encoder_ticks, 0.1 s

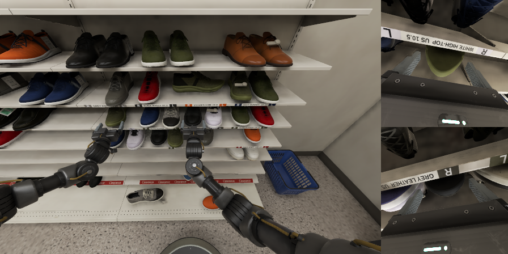R joints 28 -9 -43 77 45 -19 0, 711 -17 890, 100 -1 0, 1 100 0, 110. L joints 43 55 -76 90 43 -29 61, 694 457 891, 99 14 0, -14 99 0, 108. Torso joints 672. Base. Head 0 42. Camera 134 0 1375, 74 0 -67, 0 -100 0
2364,1942,1554,2928,2557,1835,2043,110,2532,2677,1180,3068,2543,1713,2744,108,672,0,0,2048,2047,2526

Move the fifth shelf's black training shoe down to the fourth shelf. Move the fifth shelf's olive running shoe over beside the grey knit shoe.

2385,1940,1566,2894,2533,1840,2067,70,2557,2668,1160,3040,2531,1717,2767,68,672,0,0,2048,2048,2526
